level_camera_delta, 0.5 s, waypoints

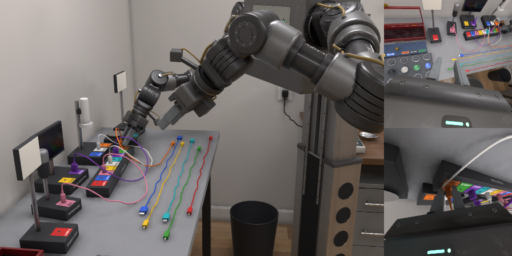R -278 569 1595, -49 81 -32, 55 0 -83, 20. L -56 278 915, -62 70 35, 50 0 87, 30. Base. Camera 625, 0 31 95, 100 2 0

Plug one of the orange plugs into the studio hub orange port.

R512481508500500499499 L500500500 B500500500
